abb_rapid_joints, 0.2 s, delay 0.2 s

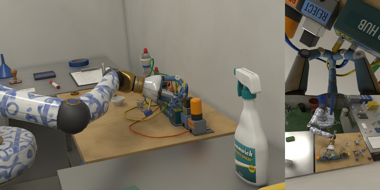R joints 33 103 92 102 5 -83 172, 739 83 92, 93 -21 -30, 22 98 -2, 0, tips 0 -10 133, 4 7 131, -6 4 131. Torso joints 565. Base. Camera 353 -1364 535, 16 95 -28, 98 -19 -9
MoveAbsJ [33.5,103.3,91.6,102.5,5.5,-82.8,172.1], vmax, fine, tool0;
g_MoveTo 0.4;
Set_thumb [0.0,-9.6,133.2];
Set_index [3.5,7.0,131.4];
Set_middle [-6.3,3.5,131.2];
Set_torso [565.2];
Set_base [0.0,0.0,0.0];

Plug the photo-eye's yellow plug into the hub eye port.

MoveAbsJ [33.1,103.9,90.9,101.4,4.8,-82.2,172.6], vmax, fine, tool0;
g_MoveTo 12.5;
Set_thumb [0.0,9.3,117.8];
Set_index [-15.0,-8.0,109.5];
Set_middle [14.8,-8.3,110.2];
Set_torso [564.3];
